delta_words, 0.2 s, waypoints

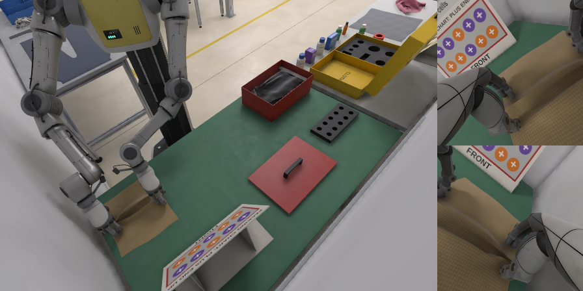R -530 891 309, 0 100 -1, 62 -1 -79, 41, tips 14 21 134, 26 77 135, 7 80 136, -11 44 71. L -376 891 427, 0 100 0, -62 1 79, 50, tips 14 -22 134, 26 -81 136, 7 -97 135, -11 -43 71. Base. Camera 1727, -9 79 61, 99 11 0

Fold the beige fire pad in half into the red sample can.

R down 2 tipaway 0 close 14t501512498i499495499m500493498r500500497 L down 2 away 1 tipaway 0 close 10t500492499i499506499m500506500r500500498 B500500500
